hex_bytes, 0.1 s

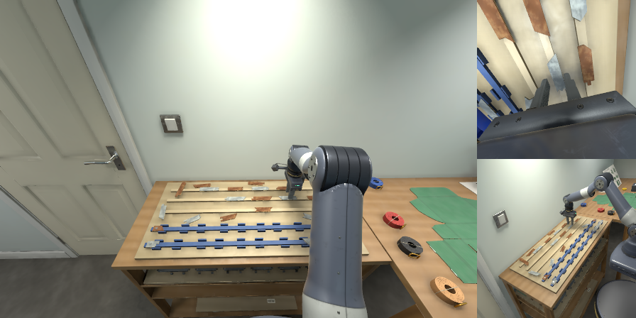R 239 613 564, 0 100 0, -1 0 100, 31. Base. Camera 674, 0 59 81, 100 0 0

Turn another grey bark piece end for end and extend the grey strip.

7FB7FF837800800800B8A800800800
